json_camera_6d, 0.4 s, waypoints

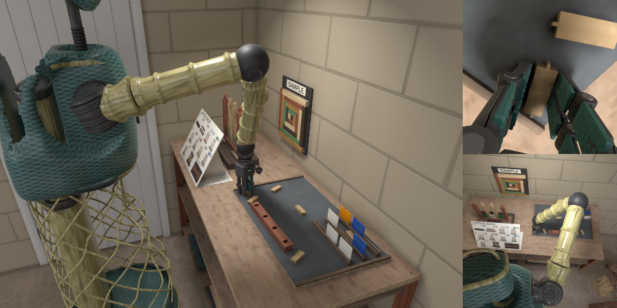R 65 169 1545, 2 89 45, -73 32 -61, 31. Base. Camera 1670, -2 -90 -44
{"arm": {"position": [0.065, 0.169, 1.545], "rotation": [0.684, 0.314, -0.659, -0.730, 0.318, -0.605], "gripper": 0.031}, "base": [0.000, 0.000, 0.000]}

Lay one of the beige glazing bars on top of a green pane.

{"arm": {"position": [0.065, 0.168, 1.545], "rotation": [0.684, 0.313, -0.659, -0.730, 0.318, -0.605], "gripper": 0.000}, "base": [0.000, 0.000, 0.001]}
